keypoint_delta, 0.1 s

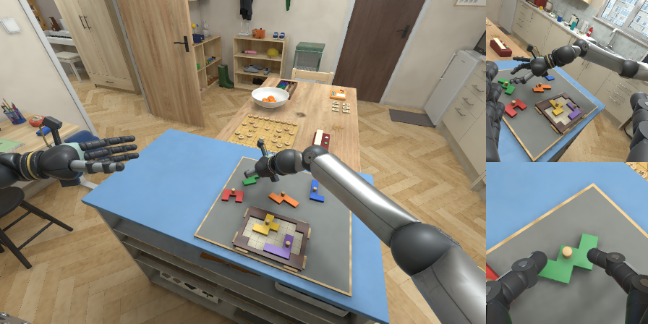R 45 556 605, -39 69 61, 82 -4 57, 40, tips 0 -29 145, 23 102 129, 0 28 146, -23 102 129. L -270 299 370, 96 7 28, 29 -35 -89, 126, tips 0 76 145, 23 -74 147, 0 -74 147, -23 -74 147. Camera 1493, 0 65 76, 100 0 0

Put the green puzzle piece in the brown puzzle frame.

R497503505499501499507500503t500500500i500501499m500500500r500501499 L500500500501500499501499500
